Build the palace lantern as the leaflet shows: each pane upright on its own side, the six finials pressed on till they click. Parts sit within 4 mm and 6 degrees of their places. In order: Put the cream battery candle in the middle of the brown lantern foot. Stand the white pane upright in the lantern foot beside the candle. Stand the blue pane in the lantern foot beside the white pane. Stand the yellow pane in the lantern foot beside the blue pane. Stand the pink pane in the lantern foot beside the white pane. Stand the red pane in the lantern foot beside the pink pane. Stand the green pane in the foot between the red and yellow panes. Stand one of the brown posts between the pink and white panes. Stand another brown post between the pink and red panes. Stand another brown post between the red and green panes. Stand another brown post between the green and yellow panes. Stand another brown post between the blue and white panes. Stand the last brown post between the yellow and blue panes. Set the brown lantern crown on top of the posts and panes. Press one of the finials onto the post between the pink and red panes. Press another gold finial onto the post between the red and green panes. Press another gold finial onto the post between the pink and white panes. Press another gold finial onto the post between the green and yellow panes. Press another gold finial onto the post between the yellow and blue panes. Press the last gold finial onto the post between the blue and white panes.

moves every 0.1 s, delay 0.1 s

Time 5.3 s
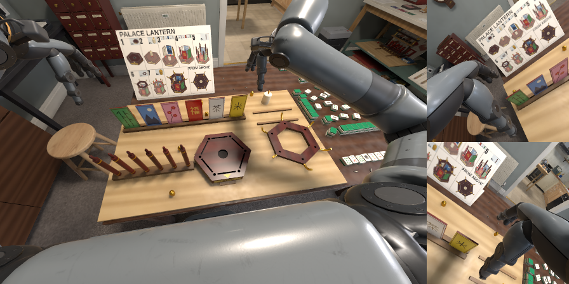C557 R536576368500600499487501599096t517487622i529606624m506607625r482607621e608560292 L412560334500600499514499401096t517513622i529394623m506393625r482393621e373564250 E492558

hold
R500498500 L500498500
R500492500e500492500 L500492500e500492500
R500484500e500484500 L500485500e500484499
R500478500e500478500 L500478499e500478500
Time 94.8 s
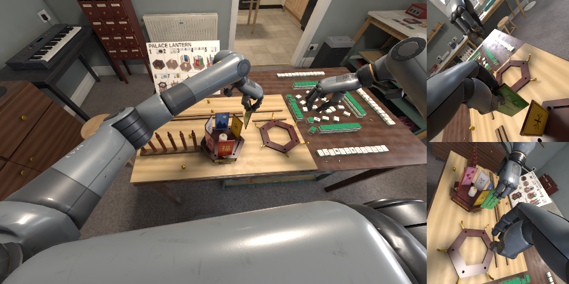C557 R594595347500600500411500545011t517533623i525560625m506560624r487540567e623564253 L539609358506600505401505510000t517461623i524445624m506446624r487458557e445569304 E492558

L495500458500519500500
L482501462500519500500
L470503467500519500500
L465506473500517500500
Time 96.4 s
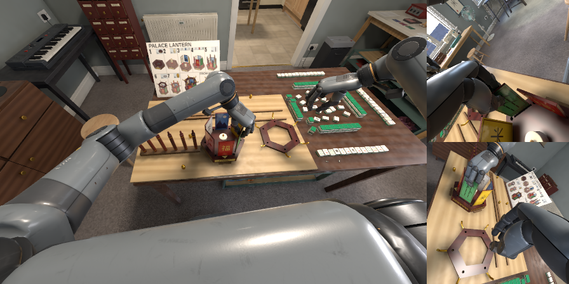C557 R594594347500600500411500545011t517533623i525560625m506560624r487540567e623564253 L526618336508600504413505548000t517461623i524445624m506446624r487458557e431579299 E492558

L499506500
L499506499
L499505499
L499503498
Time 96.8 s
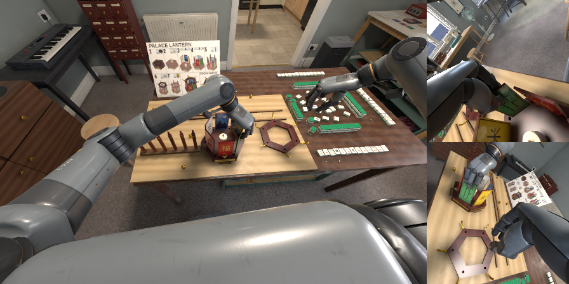C557 R594595347500600500411500545011t517533623i525560625m506560624r487540567e623564253 L526621336508600504413506548000t517461623i524445624m506446624r487458557e431580298 E492558

L500503501499500501500
L502503503497500501500
L502502503
hold
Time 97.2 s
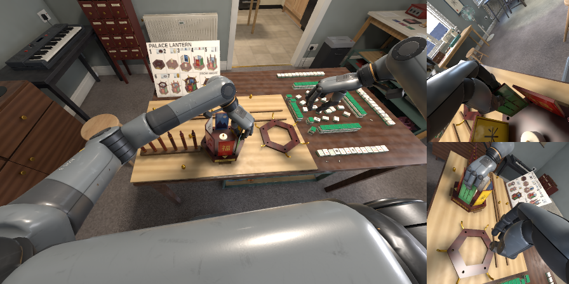C557 R594595347500600501411500545011t517533623i525560625m506560624r487540567e623564253 L526622336507600501413506548000t517461623i524445624m506446624r487458557e432580298 E492558

hold
hold
L501502502498500501500t504476489i499514494m500512494r500499499
L502504505496500501500t504480492i499512496m500510495
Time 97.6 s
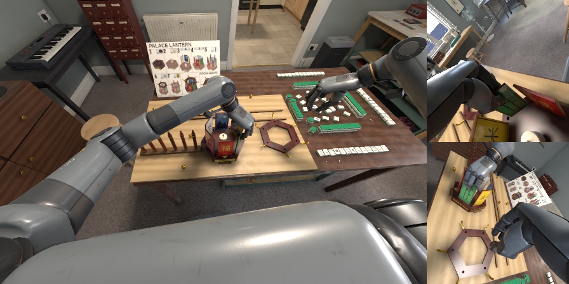C557 R594594347500600501411500545011t517533623i525560625m506560624r487540567e623564253 L526622337507600500413506548000t517461623i524445624m506446624r487458557e434580299 E492558

L502504504t503482493i499510496m500509496
L500503501t502488496i499508497m500507497
Lt500495499i500503499m500502499
Lt500500499i500499500m500499500
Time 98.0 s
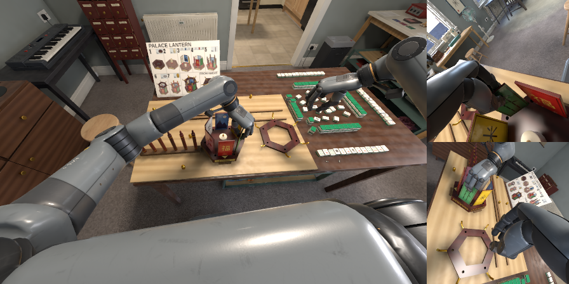C557 R594594347500600500411500545011t517533623i525560625m506560624r487540567e623564253 L527624338507600497413507548000t517462623i524445625m506446625r486457556e435580299 E492558

Lt500500499
Lt500501500i500498500m500498500
Lt500502500i500498500m500498500
Lt500503500i500496500m500496500
Lr500501501
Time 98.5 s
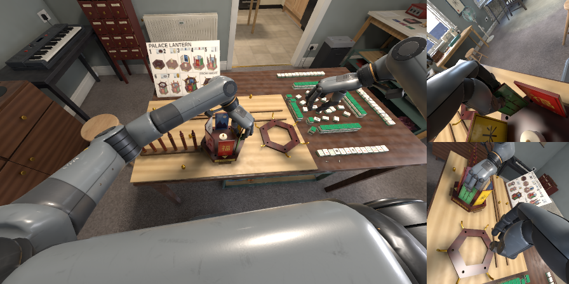C557 R594595347500600500411500545011t517533623i525560625m506560624r487540567e623564253 L527624338506600497413507548005t517464623i524442625m506443625r486457556e435580299 E492558

Lr500501505
Lr500501505
Lr500501505
Lr500501505
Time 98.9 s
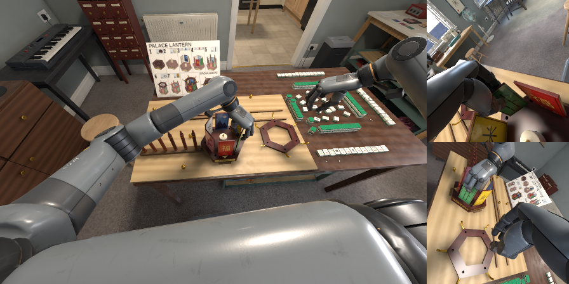C557 R594594347500600500411500545011t517533623i525560625m506560624r487540567e623564253 L527624338506600497413507548010t517466623i525439625m506440625r487458561e435580299 E492558

Lr500501505
hold
hold
L500496500r500500501
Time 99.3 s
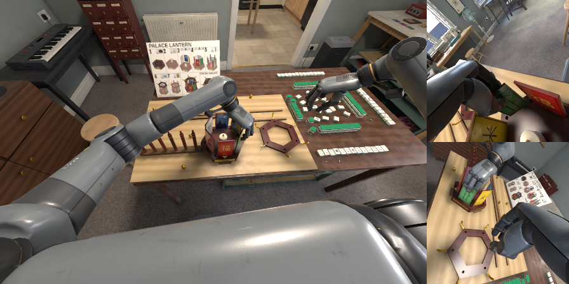C557 R594594347500600501411500545011t517533623i525560625m506560624r487540567e623564253 L527624338506600498413507548010t517466623i525439625m506440625r487460566e435580299 E492558

L500493500
L500489500e499492504
L500485500
L500481499
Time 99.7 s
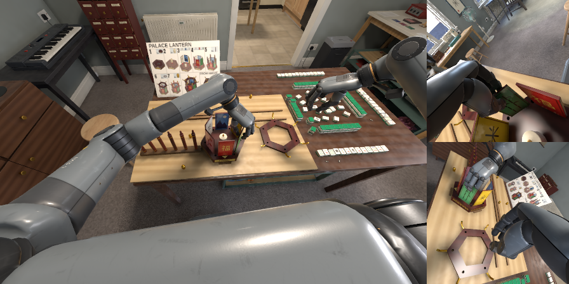C557 R594595347500600501411500545011t517533623i525560625m506560624r487540567e623564253 L527620338506600498413507548010t517466623i525439625m506440625r487460567e434578300 E492558

L499477500
L494476500499497501500
L487478500499491501500t500503501i500497500m500497500
L473487500500482501500t500505501i500496500m500495500
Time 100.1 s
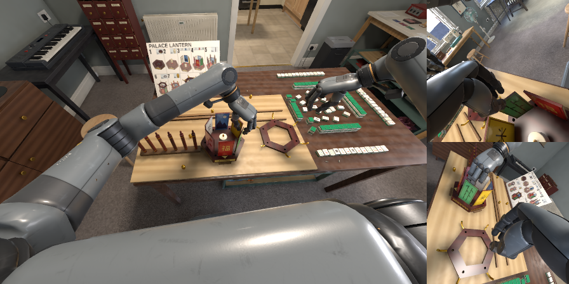C557 R594595347500600500411500545011t517533623i525560625m506560624r487540567e622564253 L525611338506600497411506545010t517466623i525439625m506440625r487460567e430575301 E492558

L460495500500474501500
L453499499499469501500
L452500499499469501500
L453501500500469502500
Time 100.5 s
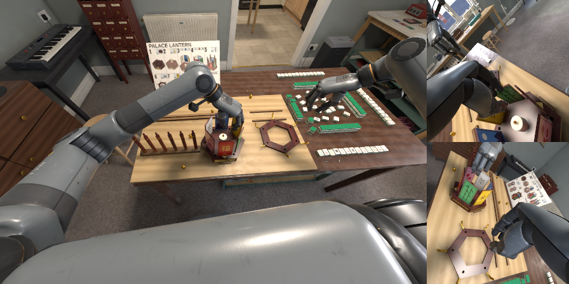C557 R594595347500600500411500545011t517533623i525560625m506560624r487540567e623564253 L508608338505600499400505507019t517471624i525435625m506435625r487460567e409579291 E492558

L454500500500469502500
L454500500499468502500
L455500500499469502500
L460501500499473502500
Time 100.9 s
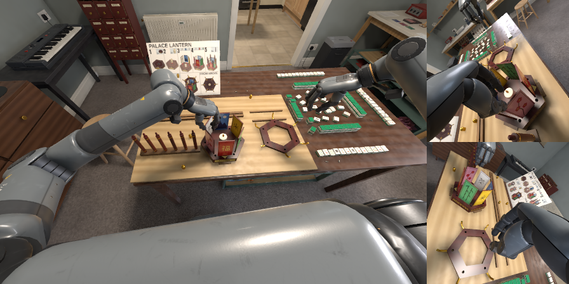C557 R594595347500600500411499545011t517533623i525560625m506560624r487540567e623564253 L488608338502600500408502461019t517471624i525435625m506435625r487460567e393580277 E492558

L468501500500479501500
L482500500500488501500
hold
hold
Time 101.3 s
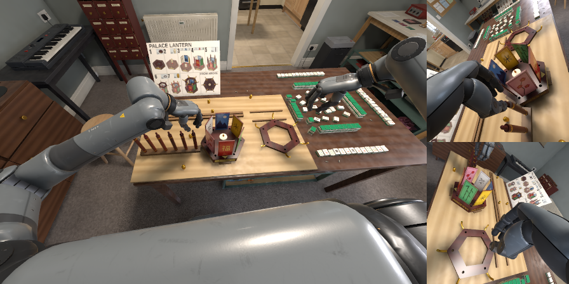C557 R594595347500600501411500545011t517533623i525560625m506560624r487540567e623564253 L477609338500600501421501439019t517471624i525435625m506435625r487460567e388580270 E492558

hold
L500508501
L499517502
L499522502499500500500
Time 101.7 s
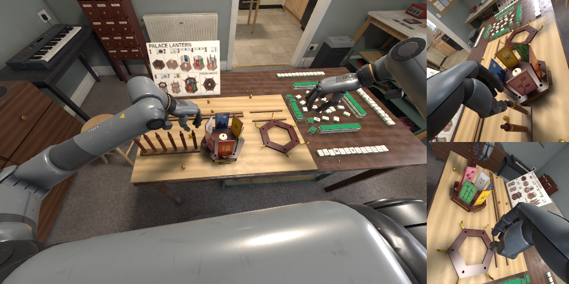C557 R594595347500600501411500545011t517533623i525560625m506560624r487540567e623564253 L477611338500600500421500439019t517471624i525435625m506435625r487460567e388581270 E492558

L500523501
L501520501
L501516500t500495500i500504500m500504500
L500510500t500493500i499506500m500506500
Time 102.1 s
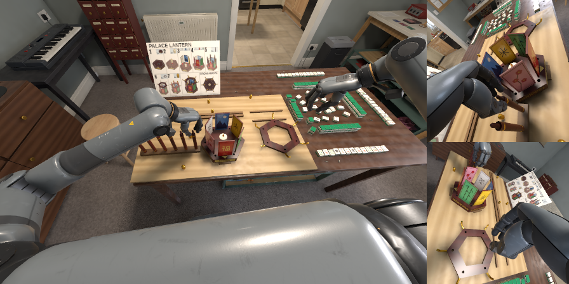C557 R594595347500600500411500545011t517533623i525560625m506560624r487540567e623564253 L477620339500600499421500439019t517471624i525435625m506435625r487460567e389584268 E492558

L499505500t500493500i499506500m500506500
Lt500494499i499507499m500506499
Li500503499m500503499
Lt501487496i500506498m500505497r500500498
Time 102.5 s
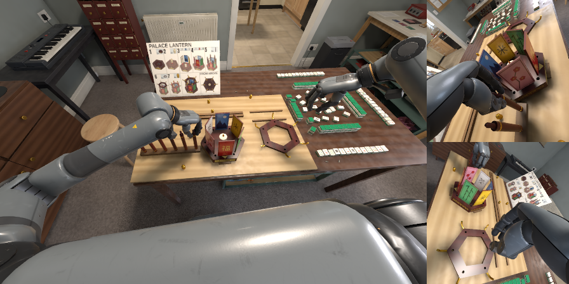C557 R594595347500600501411500545011t517533623i525560625m506560624r487540567e623564253 L477622339500600500421500439008t517466624i525441625m506441625r487460567e389585268 E492558

Lt502480493i499508497m500508496r500500497
Lt503479492i499510496m500509495r500500497
L500499500t503479492i499511496m500510495r500500497
L500492499r500500497
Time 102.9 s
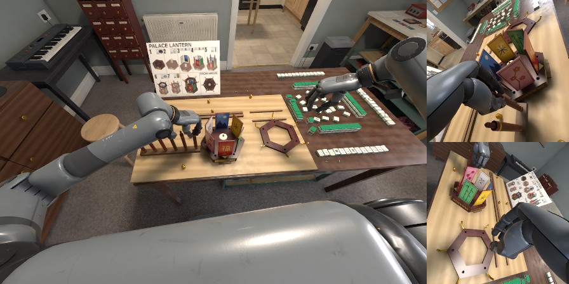C557 R594595347500600500411500545011t517533623i525560625m506560624r487540567e623564253 L477622339500600499421500439006t517464624i525441625m506441625r487460564e389585268 E492558

L500483499r500500497
L500477500m500510496r500500497
L500476500
L501484500r500499497
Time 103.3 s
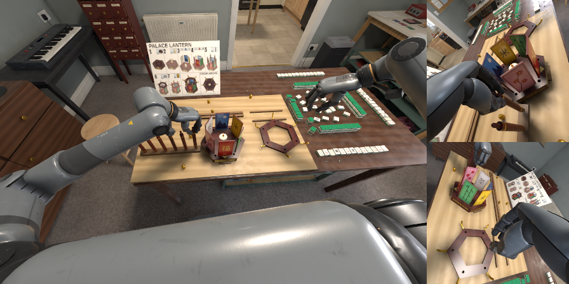C557 R594595347500600501411500545011t517533623i525560625m506560624r487540567e623564253 L476615339500600500421500439006t517464624i525441625m506441625r487460560e388581270 E492558

hold
hold
Lr500499499
L500499500
L504496505501500499500
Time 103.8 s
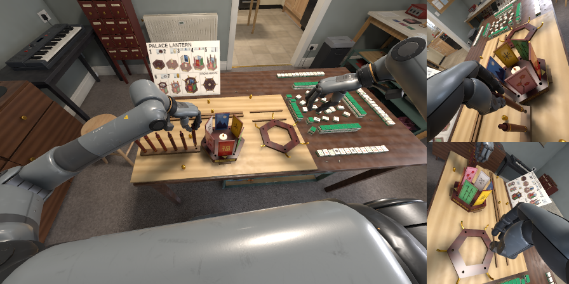C557 R594595347500600500411500545011t517533623i525560625m506560624r487540567e623564253 L477612339500600500421500439006t517464624i525441625m506441625r487458557e388581270 E492558

L508493510502500498500
L513494510502500498500
L516497507502499499500
L517501504
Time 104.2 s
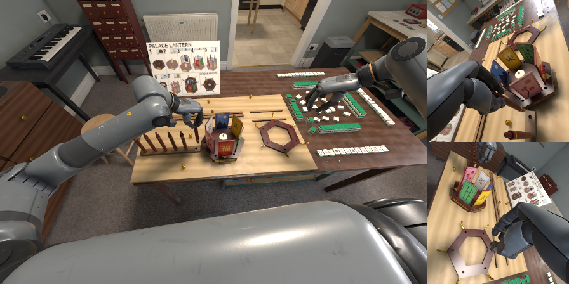C557 R594595347500600501411500545011t517533623i525560625m506560624r487540567e623564253 L481610342502600502421503439006t517464624i525441625m506441625r487458557e392582274 E492558

L515502502
L509502501
hold
hold
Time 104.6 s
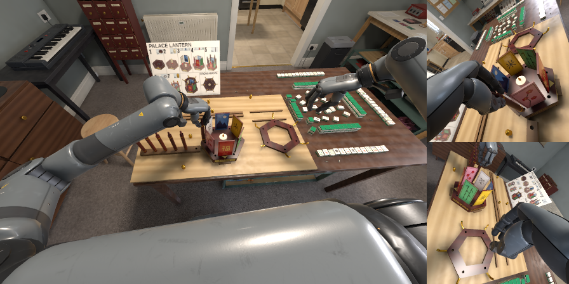C557 R594595347500600500411500545011t517533623i525560625m506560624r487540567e623564253 L486611343502600502421503438006t517464624i525441625m506441625r487458557e395583277 E492558

hold
hold
L501502500
L502503501
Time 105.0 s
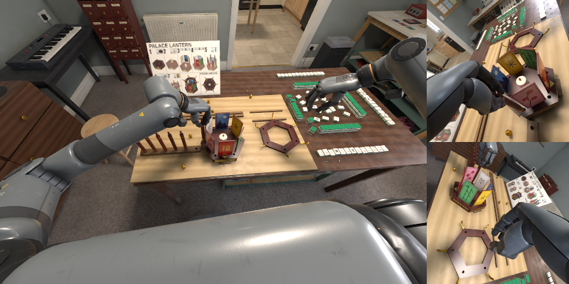C557 R594595347500600501411500545011t517533623i525560625m506560624r487540567e623564253 L486611343502600503422503438006t517464624i525441625m506441625r487458557e395583277 E492558

L503504501500501499500
L503504501
L502505500
L501505500
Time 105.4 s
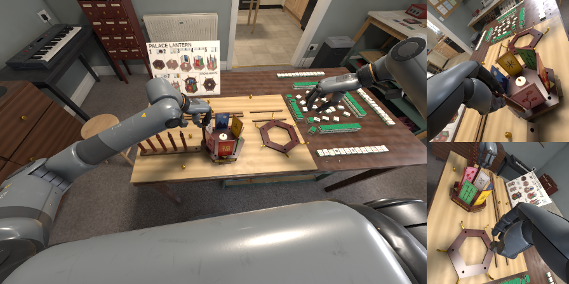C557 R594595347500600501411500545011t517533623i525560625m506560624r487540567e623564253 L487612344503600503421504439006t517464624i525441625m506441625r487458557e396584277 E492558

L500505500
L500505500
hold
hold
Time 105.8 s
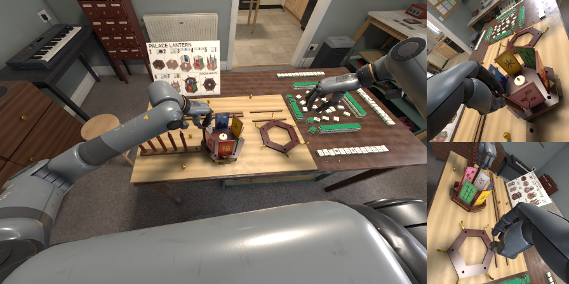C557 R594595347500600501411500545011t517533623i525560625m506560624r487540567e623564253 L487615344503600503421504439006t517464624i525441625m506441625r487458557e396585276 E492558

hold
L499501500t501490497i500506498m500505498
Lt500501500i500501500m500501500
L500501500i500499500m500499500
Lt500501500i500498500m500498500
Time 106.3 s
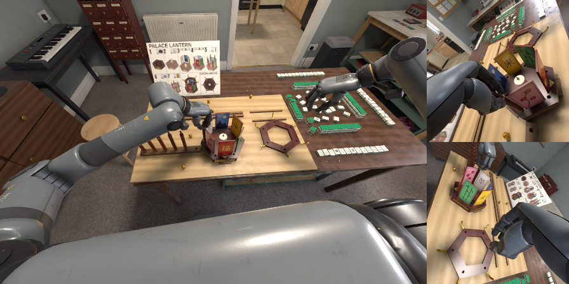C557 R594595347500600500411500545011t517533623i525560625m506560624r487540567e623564253 L487615344503600503421504439009t516466624i525441625m506441625r487458557e396585276 E492558

Lt500501500i500497500m500498500
L500497499t500502500i500497500m500497500
L500485499t500504500i500496500m500496500
L497472499500499500500i500498500m500498500r500501502
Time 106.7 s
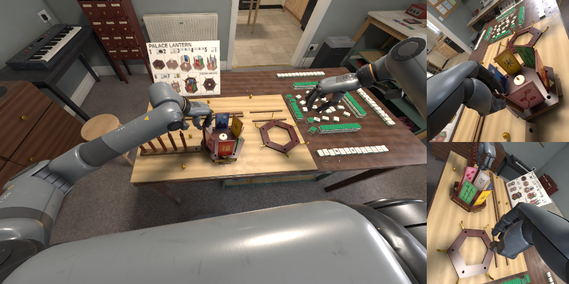C557 R594595347500600500411500545011t517533623i525560625m506560624r487540567e623564253 L487614344503600503421504439014t516468624i525437625m506437625r487458557e396584276 E492558

L488467496500495501500t500502500r500501505
L475471493499490501500t500501500m500500499r500501505
L462488490498487501500r500501506
L455506488498487501500r500501505
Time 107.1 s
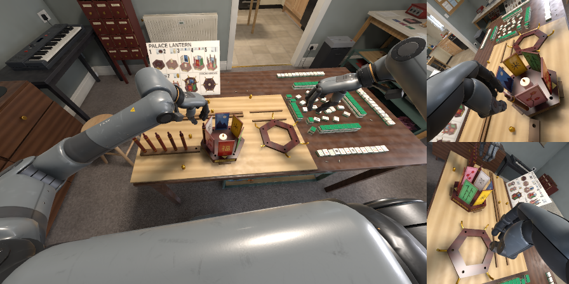C557 R594595347500600500411499545011t517533623i525560625m506560624r487540567e622564253 L480602342502600502428503431018t516470624i525436625m506436625r487459562e389580273 E492558

L460517489498489501500
L470520491499491501500r500500502
L484513496499495501500
L495505499
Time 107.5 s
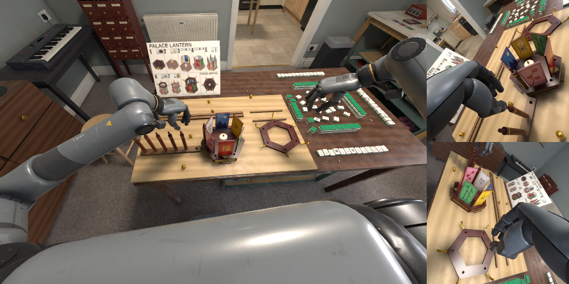C557 R594595347500600501411500545011t517533623i525560625m506560624r487540567e623564253 L465608338501600501439501421018t516471624i525436625m506436624r487460566e383580261 E492558

hold
hold
L500508500
L501516500
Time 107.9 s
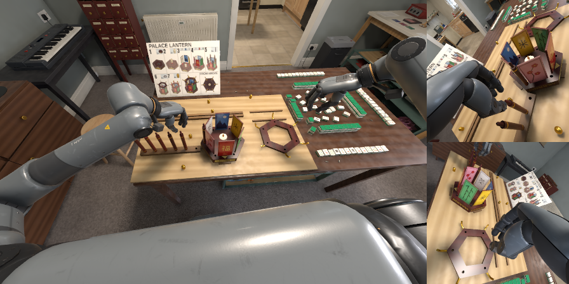C557 R594595347500600500411500545011t517533623i525560625m506560624r487540567e623564253 L464609338500600500439500421018t516471624i525436625m506436624r487460567e383580260 E492558

L501522500
L500523501500499500500
L500520501
L500515500t501496499i500504499m500502500
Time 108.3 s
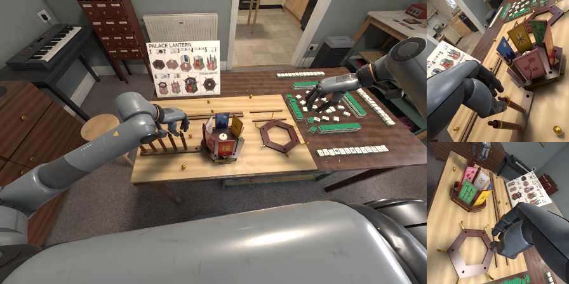C557 R594595347500600500411500545011t517533623i525560625m506560624r487540567e623564253 L464618338500600500440500420018t516471624i525436625m506436624r487460567e384584258 E492558

L500509500t501494499i499507499m500504500
L500505500t500494500m500504500
Li500504500m500505500
Lt500499500i500501500m500501500
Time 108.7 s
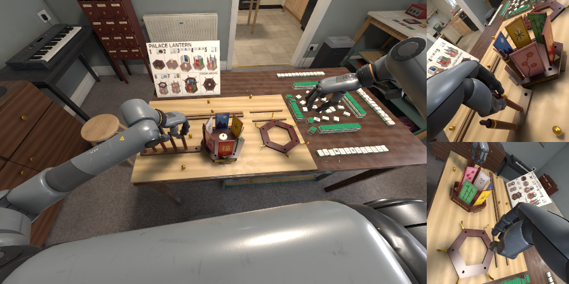C557 R594595347500600501411500545011t517533623i525560625m506560624r487540567e623564253 L464622338500600500440500420009t517466624i525442624m506439625r487460567e384585258 E492558

Lt501491497i500503499m500504498r500500498
Lt502484494i500506498m500506497r500500497
Lt502488495i500505498m500505497r500500497
L500498500t501488496i499506498m500508497r500500497
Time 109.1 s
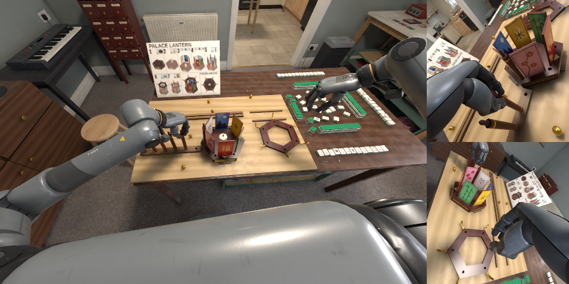C557 R594595347500600500411500545011t517533623i525560625m506560624r487540567e623564253 L464622338500600500440500420006t517464623i524443624m506440624r487460564e384585258 E492558

L500491499r500500497
L500483499r500500497
L500478500t501487496r500500497e496488507
L500476500t501486495
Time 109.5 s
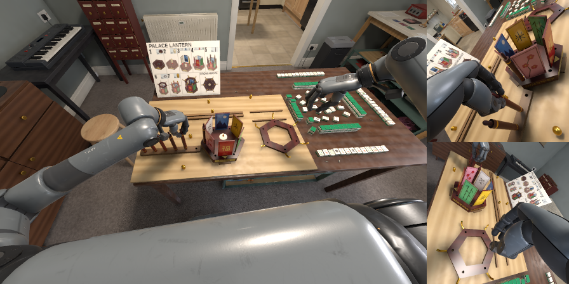C557 R594595347500600501411500545011t517533623i525560625m506560624r487540567e623564253 L464617338500600500440500420006t517465623i524443624m506440624r487460560e383582259 E492558

L500484500i500506498r500499497
Lt501486495m500508497
hold
Lt501485495i499507498m500509496r500499499
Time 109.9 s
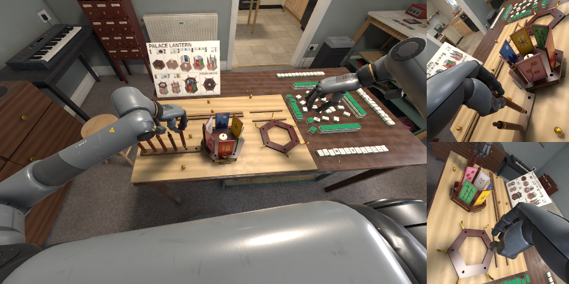C557 R594595347500600500411500545011t517533623i525560625m506560624r487540567e623564253 L464612338500600500440500420006t517464623i524443624m506440625r487459557e383581260 E492558

L502500499
L512499492501497500500t501484495r500499499
L524497485502494500500
L536496478502492500500t502484494i499507497m500510496r500499500
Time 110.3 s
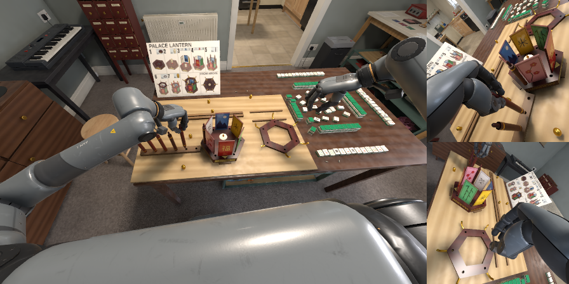C557 R594595347500600500411500545011t517533623i525560625m506560624r487540567e623564253 L468612335500600501442501418006t517464623i524443624m506440625r486458556e385583261 E492558

L543496474502491500500t502482493i499508496
L546496472503490500500i499508497
L545496473503490500500m500510495
L540497480502491500500
